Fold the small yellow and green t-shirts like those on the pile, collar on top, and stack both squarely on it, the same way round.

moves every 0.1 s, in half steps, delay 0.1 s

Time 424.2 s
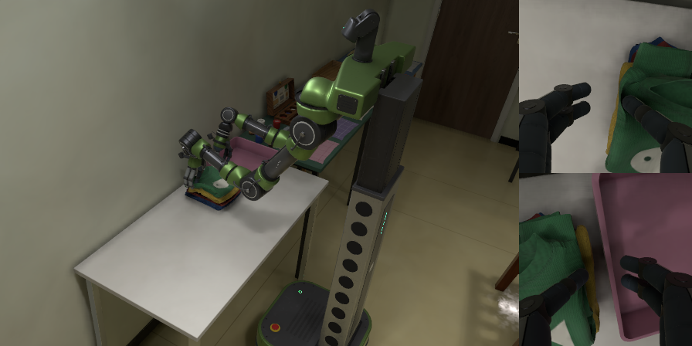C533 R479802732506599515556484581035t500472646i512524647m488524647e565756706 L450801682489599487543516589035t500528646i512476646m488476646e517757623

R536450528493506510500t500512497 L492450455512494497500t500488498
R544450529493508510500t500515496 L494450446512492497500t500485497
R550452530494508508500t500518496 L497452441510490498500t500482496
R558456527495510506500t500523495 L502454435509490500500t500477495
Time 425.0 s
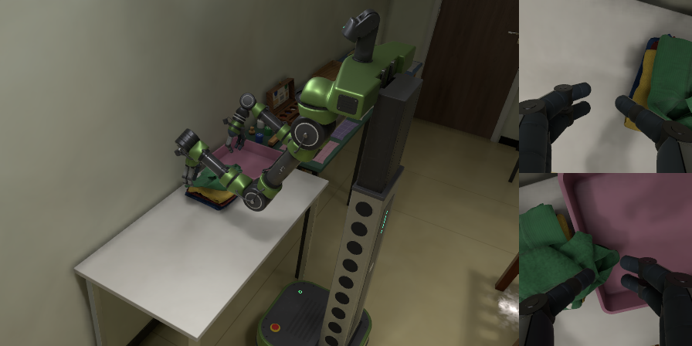C533 R493787738497600507564497577021t500485642i512524647m488524646e576761708 L451787666493600500536503593021t500514642i512476646m488476646e520761613

R564474499496510503500t500487504 L533476443504490500500t500513504
R563480498496508503500t500485505 L532480445504490500500t500515505
R557486496497508501500 L530484450503492499500t500509502
R546490497499506502500 L526490459503494499500
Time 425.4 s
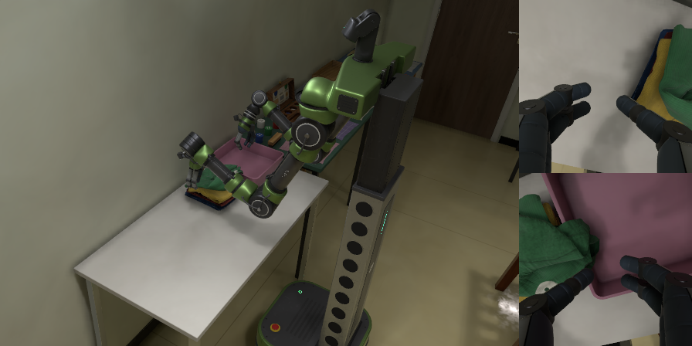C533 R504783738494600505568500573029t500477645i512524647m488524646e584765707 L456783656493600503530500595029t500522645i512476646m488476646e525765607

R535494496 L520494472
R522496499t500499500 L513496482
R512498499500502500500
hold
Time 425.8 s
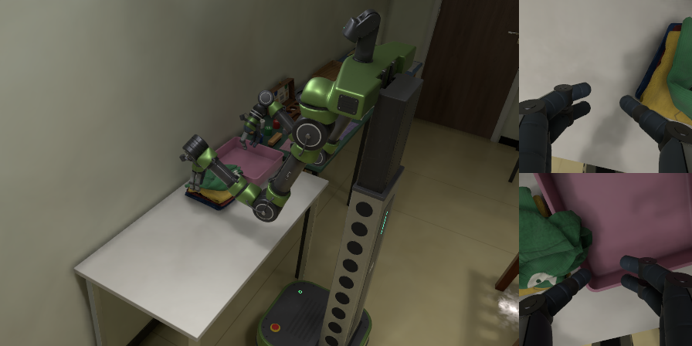C533 R509782738494600505570501572032t500475645i512524647m488524646e588766705 L458782651493600503528499596031t500525645i512476646m488476646e529766604

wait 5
R501498498
hold
hold
hold
R495498497499500502500t500502500i500499500m500499500 L501500507t500499500i500501500
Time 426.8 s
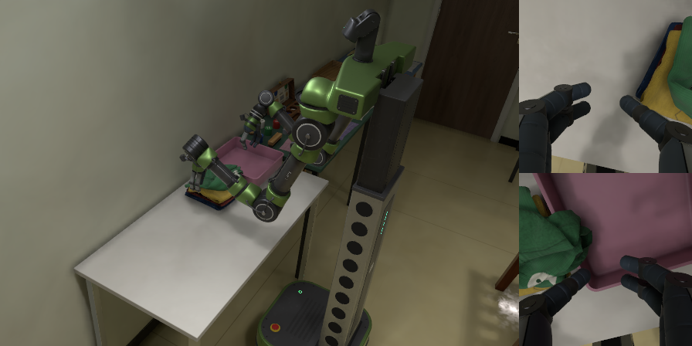C533 R509782738494600505570501571032t500475645i512524647m488524646e588766705 L458782651493600503528499596031t500525645i512476646m488476646e529766604

R485500495498498504500t500505499i500496499m500496499 L499500517502500501500t500495499i500504500m500503500
R473500492499498506500t500502500i500499500m500499500 L495502531505500503500t500499500i500501500m500501500
R460502490499498506500t500499500 L491504542507500503500
R450502488500498509500 L488508554509502504500
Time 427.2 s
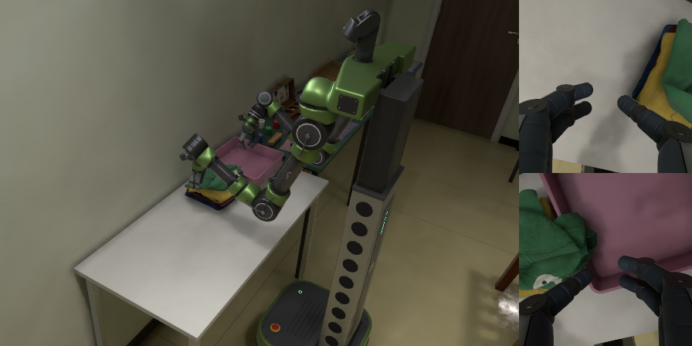C533 R506782737492600504569503572027t500478645i512522646m488522646e588766705 L458782655493600505528498596027t500522645i512478646m488478646e528766605

R442504486499498511500 L487510565509502504500
R439506485499496511500 L486512568509502504500t500501500
R436508486499496511500 L486516568509502504500
R435510487499496511500 L484518568509504504500
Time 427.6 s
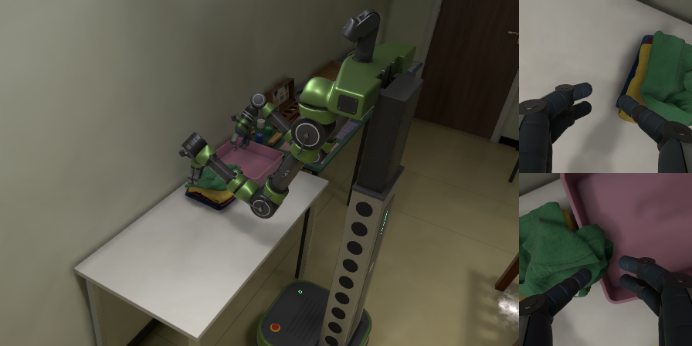C533 R496783735487599503568506573029t500476645i512523646m488523646e584765706 L455784665491599510530494595029t500524645i512477646m488477646e527765608

R437512488501496512500 L482518567510504507500
R436512490501496512500 L482520567510504507500
R436516490501496512500 L482522567508504506500
R437522493500496509500 L481524564508504506500
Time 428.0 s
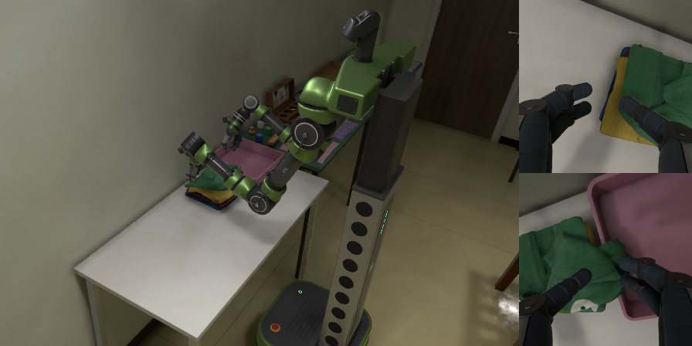C533 R485785733481598503566510575029t500476645i512523646m488523646e579763706 L452788677488598515532490594030t500524645i512477646m488477646e524764611

R439528494500496509500 L480528561508504506500
R441536494502496510500 L480532561
R444538496 L480534557506504505500
R451540497503498508500 L483532551506504505500
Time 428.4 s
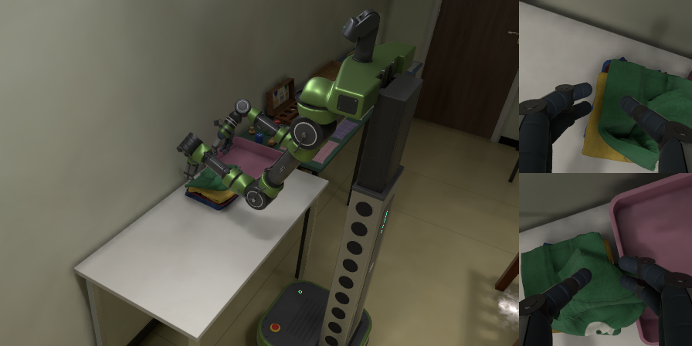C533 R474791732476597503563513576029t500476645i512523646m488523646e574761707 L448793688486597518534487593030t500524645i512477646m488477646e522762615

R457536498501498507500 L484528543
R466530497502498505500 L487524532505502504500
R476522500 L492516523
R487512500501498503500 L496510514
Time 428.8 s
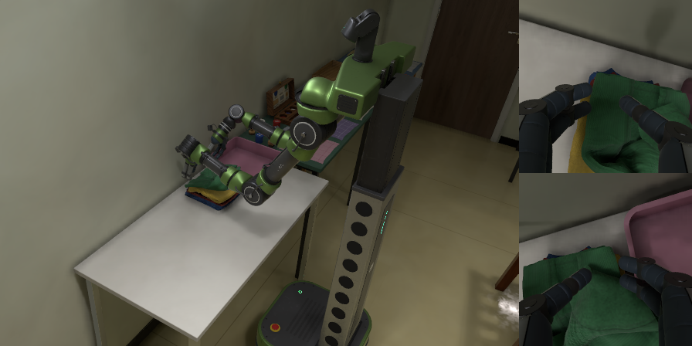C533 R466797732473596504562514577029t500476645i512523646m488523646e571759708 L445798695484596521536486592030t500524645i512477646m488477646e519759619

hold
hold
hold
R505496498 L502500496502502501500t500497500i500503500m500503500
R509490500 L498502495504506500500t500496499i500503499
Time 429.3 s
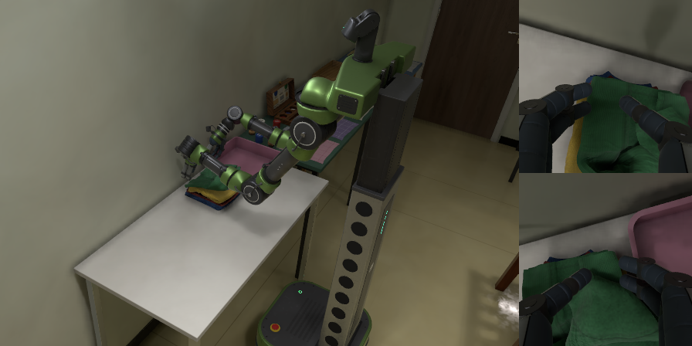C533 R465798732472596504561515578029t500476645i512523646m488523646e570758708 L445799696483596522537485592030t500524645i512477646m488477646e518759619

R514482502501502498500 L495506491509510500500t500498500i500503500
R519476502 L492508489512514499500t500495499i500504499m500503499
R525470503501502498500 L490510489516518499500t500500501i500500501m500500501
R529468505501502498500 L488510488519520498500t500497499i500502499m500503499
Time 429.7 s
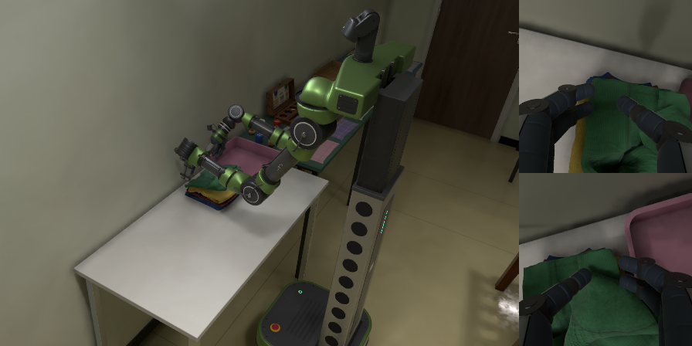C533 R467796732473596504562514577029t500476645i512523646m488523646e571759708 L444800696485595526541482589023t500520645i512480646m488480646e518759618

R531466505501502498500 L488512488519520498500t500502501i500499501m500499501
R532466506501504498500 L488512488519520498500
R534468507501504498500 L490514489518520500500
R536468508 L492514489518518500500
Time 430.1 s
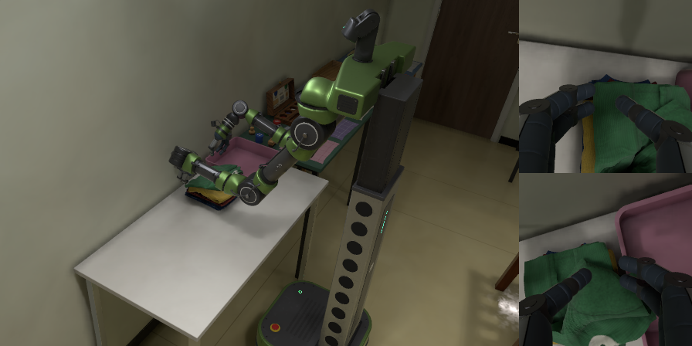C533 R471790733474596505563513576029t500476645i512523646m488523646e573760707 L442802694490592538551472582022t500520645i512480647m488481647e514758617

R536470508501502498500 L495514491516518499500
R538472509502504496500 L496514494514516498500
R540474510 L497514496513514500500
R539476511499504497500 L500516496513512500500
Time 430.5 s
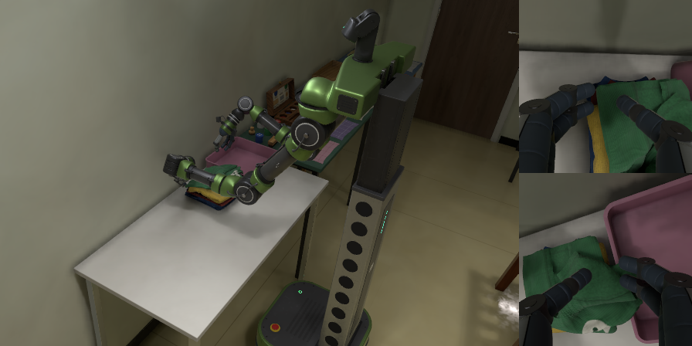C533 R477786735475597506565512575029t500476645i512523646m488523646e576761707 L440805693495588547559464573024t500521646i512480647m488480647e511756616

R541478512499504497500 L501516498513512500500
R541480512 L503516499512512499500
R542480513501504498500 L503516499512512499500
R542480513501504498500 L501514498512510499500
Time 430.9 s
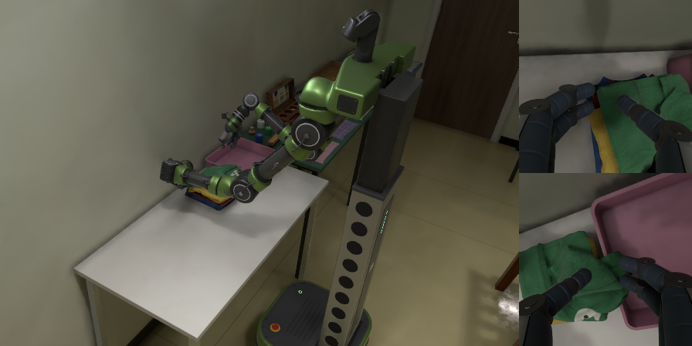C533 R484782737476597507567511574029t500476645i512523646m488523646e579763707 L440808693499584554563459565024t500521646i512480647m488480647e507754616

R542482513501504498500 L501514498512508499500
R542484513499504497500 L501514498510508498500
R544484514499504497500 L503512499509508500500
R543484516 L503510499507506499500
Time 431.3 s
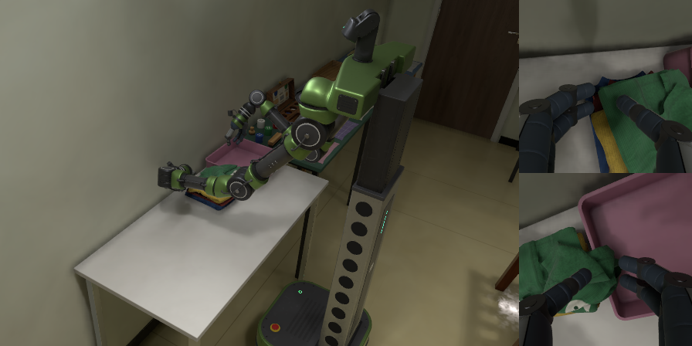C533 R490779739477597507568510572029t500476645i512523646m488523646e582764707 L440811693503580560566454559024t500521646i512480647m488480647e504752616

R544486514501504498500 L504512500504504500500
R542486513501504498500 L504510502504504500500
R543486511501506498500 L504508502
R543486511 L505506504
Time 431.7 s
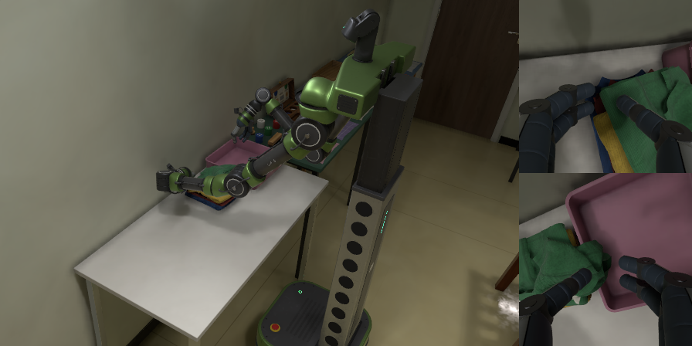C533 R498777742478597508570510571029t500476645i512523646m488523646e585765707 L440813693505578562568452555024t500521646i512480647m488480647e501749617

R544486510503504499500 L509506509
R546488510503504499500 L513504515
R542490509503506499500 L514504518
R538490509 L513502519
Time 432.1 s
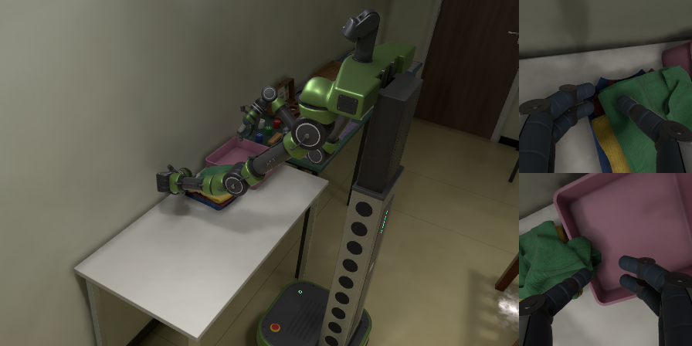C533 R505775744479597509572509569029t500476645i512523646m488523646e589766706 L441814694506578563569451554024t500521646i512480647m488480647e500748618

R531492505502504496500 L510500516
R522494504 L508500511
R513496501503502499500 L506498505m500501499
L505498503
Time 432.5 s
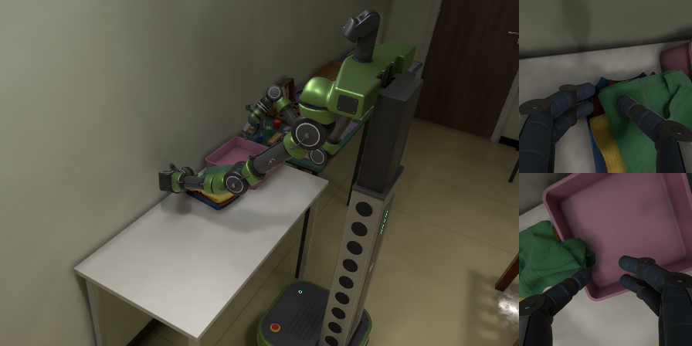C533 R510773745481597511574507567029t500476645i512523646m488523646e591767706 L442815697505578563569451554024t500521646i512480647m488479647e501748619

hold
R503498499500500500500
hold
hold
Lm500502500
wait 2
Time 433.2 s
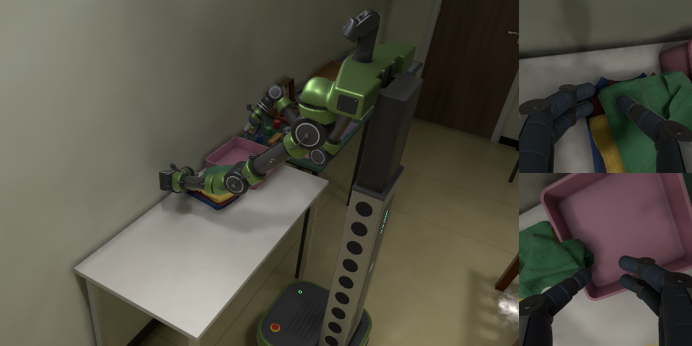C533 R511773745481597511574507567029t500476645i512523646m488523646e592767706 L443815698505578563569451554024t500521646i512480647m488480647e501748619

Lt500498500i500502500m500501500
L504500497501500498500t500495500i500506500
L502500496t500495500m500500499
L500500496503500499500t500495500i500506500m500500499
L500500496503502499500t500495500i500506500m500499500
L499500493504502497500t500495500i500506500
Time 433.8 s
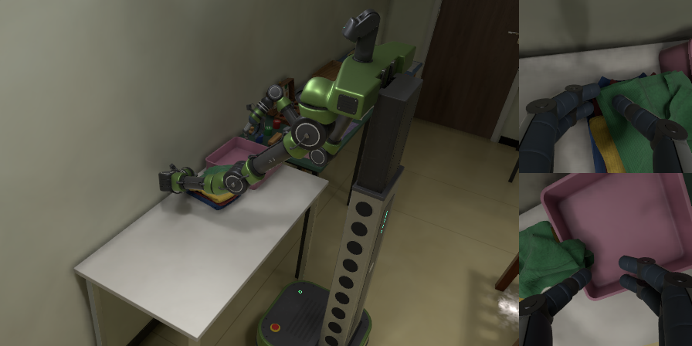C533 R511773745481597511574507567029t500476645i512523646m488523646e591767706 L443815697506577563568450554015t500515646i512486647m488480646e500748619

L499500493t500495500i500506500
L501500494503500499500t500494500i500506500
L500500496503500499500t500494499i500506499
Lt500494499i500506499
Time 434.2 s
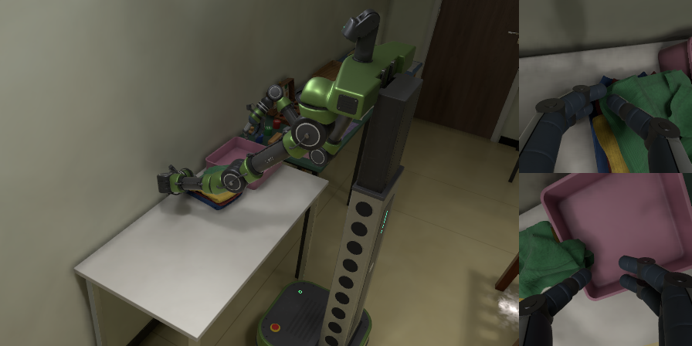C533 R511773745481597511574507567029t500476645i512523646m488523646e591767706 L442815697507576565568449552005t500509646i512493647m488479646e498746619

Lt500495500i500506500
Lt500495500
Lt500498499i500502499m500501500
Lt500489495i500510495m500509498
Lt500481489i500517491m500515495
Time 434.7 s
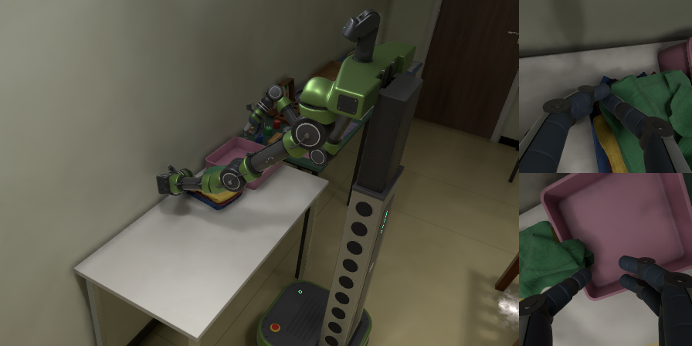C533 R511773745481597511574507567029t500476645i512523646m488523646e591767706 L442815697508575565568448552001t500506646i512496648m488479646e497745619

Lt500477486i500520489m500518493
Lt500481488i500519490m500512495
Lt500484491i500517491m500510497
Lt500484490i500517491m500510496
Lt500483489i500518490m500511496
Lt500488493i500513493m500506498
Lt500494497i500508496m500502500
hold
Li500509496
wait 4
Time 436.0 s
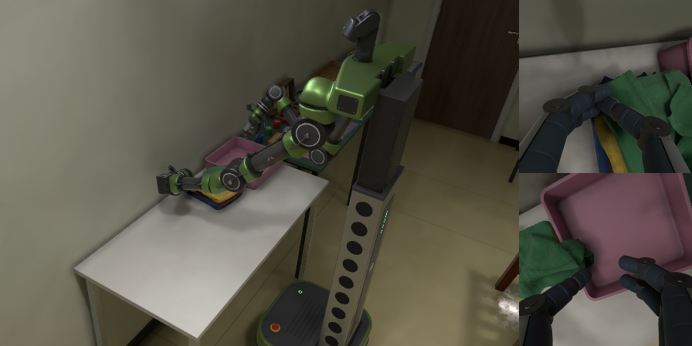C533 R511773745481597511574507567029t500476645i512523646m488523646e591767706 L442815697508576565568448552000t500500643i512498647m488487645e498745619

hold
L504498500
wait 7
Lt500493496i500511495m500503499
Lt500493497i500510496
hold
hold
Lt500491495i500512494m500504498
Lt500493496i500511495m500503499
hold
hold
Li500510495
hold
hold
hold
hold
hold
Lt500497499i500507497m500500501
Lt500498500i500506498m500499501
Li500506497
Lt500496498i500507496m500501499
Lt500495497i500508496m500502499
Lt500494497i500509496m500503499
L504496497
L504492497t500497499i500507497m500501500
L504490497
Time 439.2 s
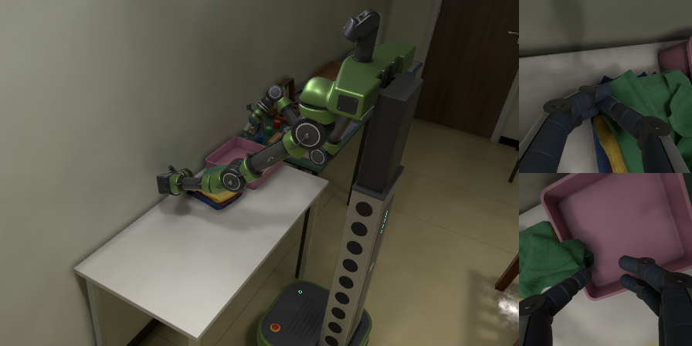C533 R511773745481597511574507567029t500476645i512523646m488523646e591767706 L442815697508576565568448552000t500500644i512498647m488486645e498746619

L503486499499500502500
L503482499t500495498
L504480500497498501500t500494497i500508496m500502499
L505480498497498501500i500509496
